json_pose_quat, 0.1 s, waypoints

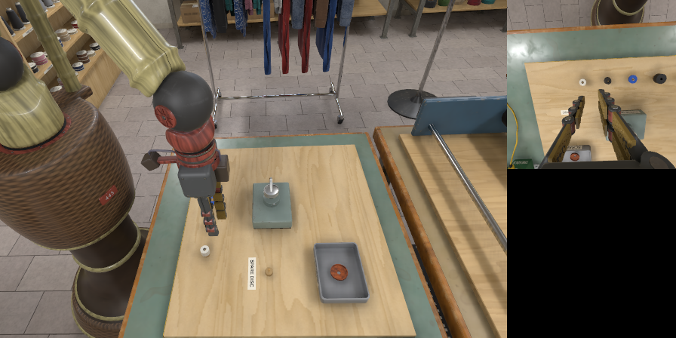R 603 -40 106, 0 0 -100, -42 91 0, 29. Camera 864 -332 623, -34 62 -71, 90 43 -6
{"arm": {"position": [0.603, -0.040, 0.106], "rotation": [0.001, -0.213, 0.977, 0.001], "gripper": 0.029}}

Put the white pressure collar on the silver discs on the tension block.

{"arm": {"position": [0.590, -0.067, 0.084], "rotation": [-0.003, -0.213, 0.977, -0.002]}}
